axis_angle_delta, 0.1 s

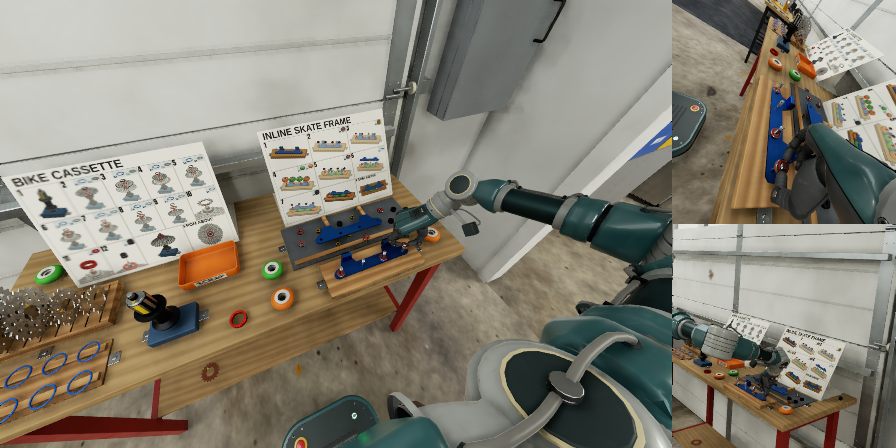R 408 -364 43, -1 0 -100, 38 93 0, 8, tips 18 30 107, 18 62 108, 6 44 65, -10 42 58, -22 41 52. Base. Head -23 48. Camera 125 -37 567, 62 -26 -74, -39 -92 0

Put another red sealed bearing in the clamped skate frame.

position: 0.0 0.0 -1.3; rotation: 0.10 -0.99 0.14 0.1; gripper: 0.4; thumb: 0.0 0.2 -0.1; index: 0.1 -0.4 -0.2; middle: 0.0 0.0 0.1; ring: 0.0 -0.1 0.1; little: 0.1 -0.1 0.1
base: 0.0 0.0 0.0
head: 0.1 0.0
